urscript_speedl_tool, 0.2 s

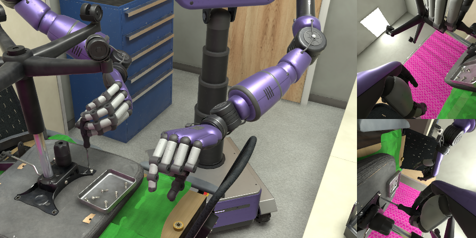R -279 687 1081, -61 22 -76, 77 -5 -64, 26, tips 25 56 218, 36 107 219, 7 108 219, -21 102 213, -48 106 191. L -24 759 866, -33 66 -68, 53 72 44, 45, tips 27 -33 218, 27 -132 220, 11 -76 130, -17 -70 116, -37 -68 104. Camera 1605, 1 52 86, 100 -2 0

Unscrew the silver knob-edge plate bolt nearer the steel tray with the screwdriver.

speedl(in_tool([0.001, 0.011, -0.005, 0.78, -0.05, 0.17]), a=5) # right
rq_move(239) # right
set_thumb([0.000, 0.000, 0.000]) # right
set_index([0.000, 0.000, 0.000]) # right
set_middle([0.000, 0.000, 0.000]) # right
set_ring([0.000, 0.000, 0.000]) # right
set_little([0.000, 0.000, 0.000]) # right
speedl(in_tool([0.000, 0.000, 0.000, 0.00, 0.00, 0.00]), a=5) # left
rq_move(187) # left
set_thumb([0.000, 0.000, 0.000]) # left
set_index([0.000, 0.000, 0.000]) # left
set_middle([0.000, 0.000, 0.000]) # left
set_ring([0.000, 0.000, 0.000]) # left
set_little([0.000, 0.000, 0.000]) # left
